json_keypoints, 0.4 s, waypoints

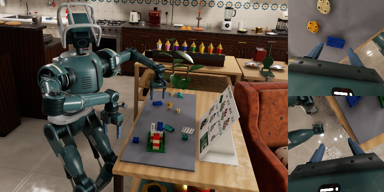R 354 -130 86, 1 0 -100, 100 0 1, 75. L 290 459 66, 0 0 -100, -64 -77 0, 78. Base. Camera 1108 -1067 811, -48 79 -39, 85 53 3
{"right": {"points": [353.2, -129.9, 206.4, 306.5, -129.3, 86.2, 401.1, -129.7, 86.7]}, "left": {"points": [291.0, 459.2, 185.7, 258.9, 421.6, 65.8, 322.0, 497.0, 65.6]}, "base": [0.0, 0.0, 0.000]}

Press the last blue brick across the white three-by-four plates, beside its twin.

{"right": {"points": [353.2, -129.6, 206.2, 306.5, -129.3, 85.9, 401.2, -129.6, 86.4]}, "left": {"points": [292.6, 460.4, 161.7, 260.2, 422.6, 42.0, 324.2, 497.3, 41.5]}, "base": [0.6, 0.2, 0.000]}
